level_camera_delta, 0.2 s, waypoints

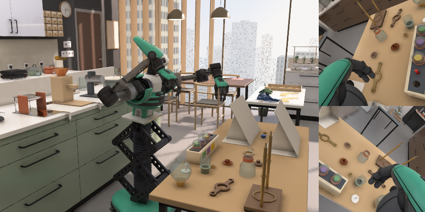R 61 294 1671, -1 100 0, 89 1 -45, 64, tips 15 7 124, 24 86 126, 7 86 125, -10 41 66, -22 39 59. L 388 382 1967, 1 100 0, -27 0 96, 64, tips 15 -7 124, 24 -86 125, 6 -86 125, -10 -40 66, -21 -39 59. Base. Camera 1470, 0 21 98, 100 0 0

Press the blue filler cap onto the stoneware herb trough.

R500500501500499501499t500499500i500501500m500501500r500500500l500501499 L500500499501501500499t499500500i500500500m500500500r500500500l500500499 B500500500
